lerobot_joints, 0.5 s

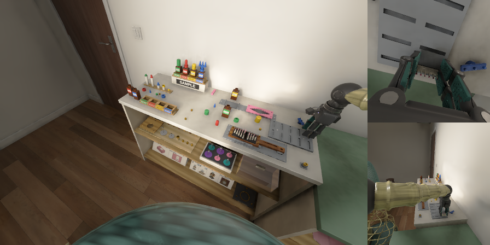R joints 128 66 38 96 -77 -72 -49, 718 -555 40, 1 0 -100, 94 -33 1, 43. Torso joints 592. Base. Head 10 45. Camera 131 12 592, 69 12 -71, 17 -99 0
{"j1.pos": 127.6, "j2.pos": 65.9, "j3.pos": 38.2, "j4.pos": 95.8, "j5.pos": -76.9, "j6.pos": -71.7, "j7.pos": -49.3, "grip.pos": 39, "t1.pos": 591.5, "forward.pos": 0.0, "left.pos": 0.0, "turn_left.pos": 0.0, "pan.pos": 9.6, "tilt.pos": 45.3}

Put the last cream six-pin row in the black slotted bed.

{"j1.pos": 129.5, "j2.pos": 63.7, "j3.pos": 40.3, "j4.pos": 103.6, "j5.pos": -76.8, "j6.pos": -73.5, "j7.pos": -39.7, "grip.pos": 31, "t1.pos": 592.0, "forward.pos": 0.1, "left.pos": 0.0, "turn_left.pos": 0.0, "pan.pos": 9.6, "tilt.pos": 45.3}
